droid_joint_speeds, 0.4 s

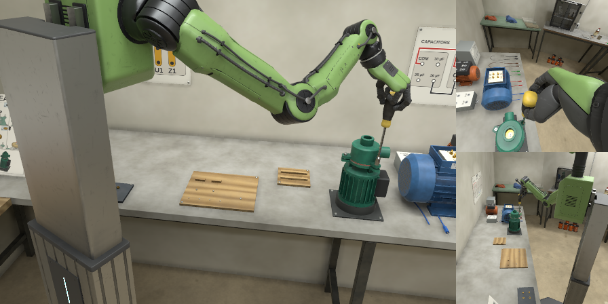R joints 40 35 80 -98 83, 604 -498 381, 36 7 -93, -4 -100 -9, 25, tips 14 26 124, 24 67 125, 5 66 124, -10 41 57. Torso joints 923. Base. Camera -530 -760 767, 72 52 -46, 60 -80 2

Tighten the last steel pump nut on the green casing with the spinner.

[-0.41, 0.09, 0.41, 0.34, 0.70, 0.89, 0.001, 0.010, -0.003, -0.002, -0.006, -0.001, 0.000, -0.006, -0.002, 0.000, 0.002, 0.001, 0.000, 0.000, 0.000, 0.000]
